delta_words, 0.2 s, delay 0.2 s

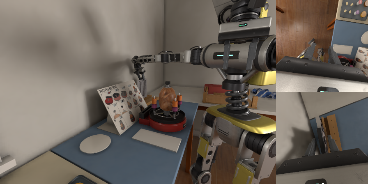R 33 192 1304, 26 90 36, 81 0 -59, 38. L 289 28 390, -13 98 -17, -82 0 58, 44. Base. Camera 435, -1 24 97, 100 3 0

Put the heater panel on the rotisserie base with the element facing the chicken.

R tipaway 0 close 38 L right 0 B500500500
